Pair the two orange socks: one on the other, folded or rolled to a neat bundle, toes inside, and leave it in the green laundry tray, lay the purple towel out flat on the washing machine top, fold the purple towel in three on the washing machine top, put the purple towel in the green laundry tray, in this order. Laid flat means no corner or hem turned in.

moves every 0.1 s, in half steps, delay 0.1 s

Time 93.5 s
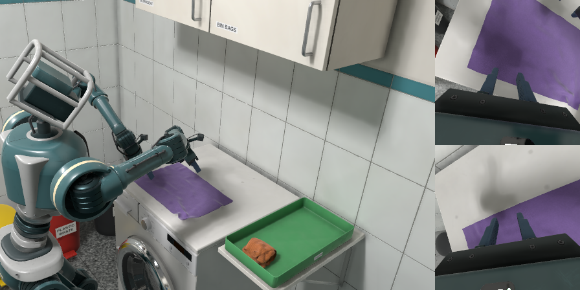C526 R488732659541585532555505417041e465665571 L444732633533590529572496431040e380647661

R488506528496488494500 L512506488
L504502495502504501500
L503500499
L500500500500500500500
hold
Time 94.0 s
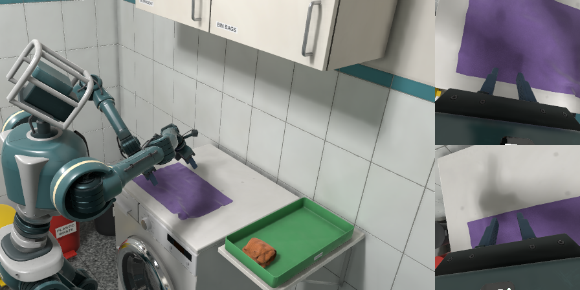C526 R485733664542585533562500421041e461667574 L446734630533590530566501425040e383648660

hold
hold
R502502501
hold
R500500500
hold
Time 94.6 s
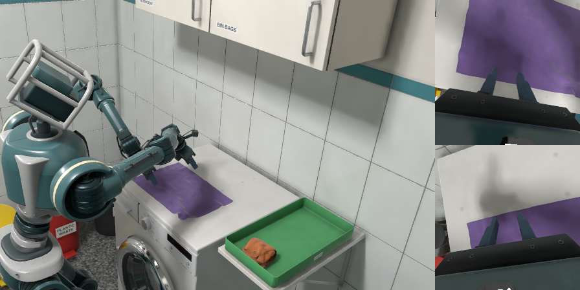C526 R486734664542585533562500421041e461667574 L446734630533590530566500425040e382648660

hold
hold
R501532498497500503500 L498528504497500503500
R499562497495500507500 L495556507495500507500e510528502
R498568499 L495560507496500505500e513530499
R500546500 L499544502
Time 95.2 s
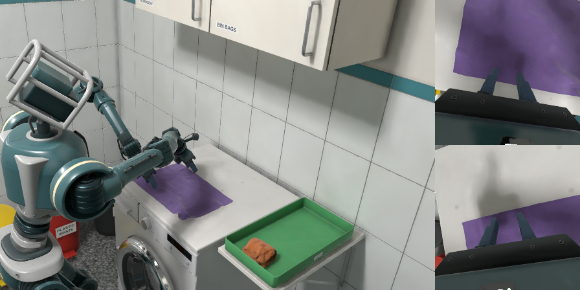C526 R486740664540586531562500421041e460672574 L446739631531591528566500425040e383651660

R500522500500500500500 L498522499
R498508499500500500486 L496510498499500502487
L496510498499500502500
R498504499499500502490 L496510498499500502490
R496504498499500502490 L496510500499500502490
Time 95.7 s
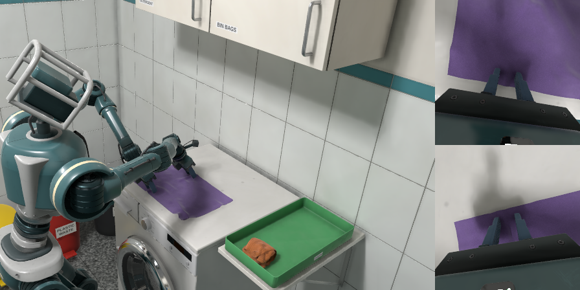C526 R485745664539586531562500421026e458676575 L446744630532591527566499425027e384654660

R496504498500500500490 L494510499499500502490
R499504497500500500491 L494510499501500503490
R499504497497500501492 L494510499501500503491
L494510498499500502493
R498504499500500500495 L496510500
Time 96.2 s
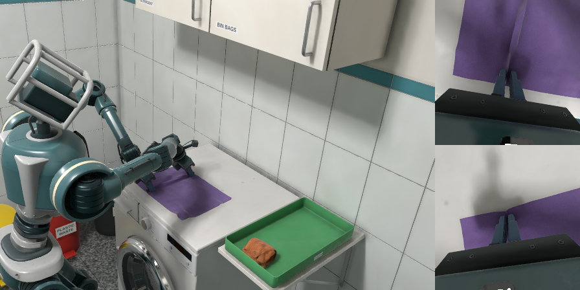C526 R485745663539587531562500421006e459675575 L445744630532591528566500425005e384654660

hold
hold
hold
R513468486497500503500 L510476487498500504500
R525434472 L525444474496500505500
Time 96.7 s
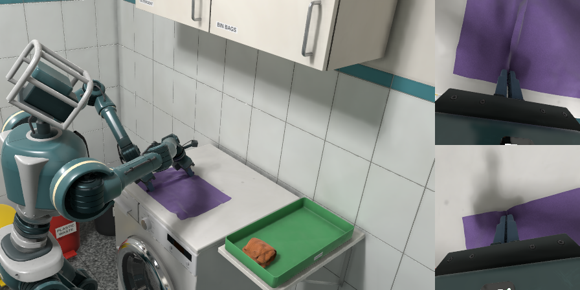C526 R485745663539586531562500421002e459675575 L445744630532591527566499425005e384654660

R539416460498500506500 L538424462495498502495
R540424452495500507500 L542430453492500503500
R545436446495500507500 L548438449492500503500
R549448438494500508500 L553448442491500505500
R554456432492500508500 L556456437491500505500
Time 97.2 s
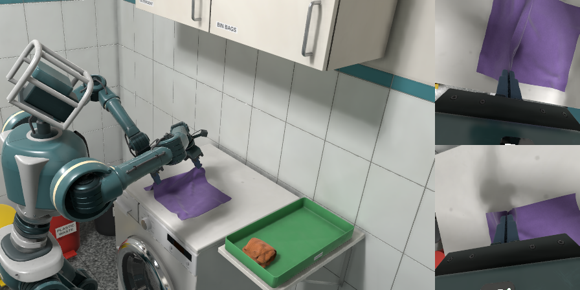C526 R494728653536589528562500422002e472661564 L454728620529593522566498425002e389646654

R556466431492500508500 L559468434489500504500
R556488431492500509500 L559490434490500502500
R557512429493500510500 L560510432490502502500
R557530429493500510500 L559528434489502504500
R555540432492500508500e526514455 L558538438489500504500
